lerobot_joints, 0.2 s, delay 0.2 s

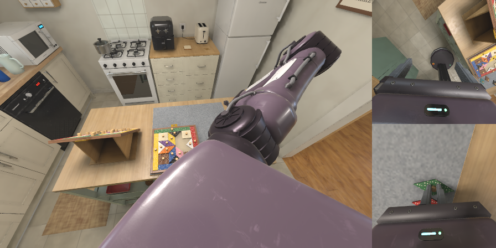R joints 44 109 -111 94 -15 6 -65, 153 -638 36, 14 -10 -98, -58 -82 0, 13. L joints 147 27 -137 89 -78 48 136, 510 222 452, 0 0 -100, 0 -100 0, 110. Torso joints 914. Base. Head -57 52. Camera 95 -66 718, 33 -51 -79, -84 -54 0
{"right_j1.pos": 44.3, "right_j2.pos": 109.2, "right_j3.pos": -110.9, "right_j4.pos": 94.3, "right_j5.pos": -15.3, "right_j6.pos": 5.8, "right_j7.pos": -65.4, "right_grip.pos": 11, "left_j1.pos": 146.7, "left_j2.pos": 27.0, "left_j3.pos": -137.0, "left_j4.pos": 89.5, "left_j5.pos": -78.1, "left_j6.pos": 48.3, "left_j7.pos": 136.4, "left_grip.pos": 100, "t1.pos": 914.1, "forward.pos": 0.0, "left.pos": 0.0, "turn_left.pos": 0.0, "pan.pos": -57.0, "tilt.pos": 52.3}

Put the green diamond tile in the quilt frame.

{"right_j1.pos": 43.5, "right_j2.pos": 114.9, "right_j3.pos": -104.7, "right_j4.pos": 100.0, "right_j5.pos": -21.0, "right_j6.pos": 5.2, "right_j7.pos": -65.6, "right_grip.pos": 7, "left_j1.pos": 146.7, "left_j2.pos": 27.1, "left_j3.pos": -137.0, "left_j4.pos": 89.5, "left_j5.pos": -78.1, "left_j6.pos": 48.2, "left_j7.pos": 136.4, "left_grip.pos": 100, "t1.pos": 914.0, "forward.pos": -0.1, "left.pos": -0.2, "turn_left.pos": 0.0, "pan.pos": -57.0, "tilt.pos": 52.3}
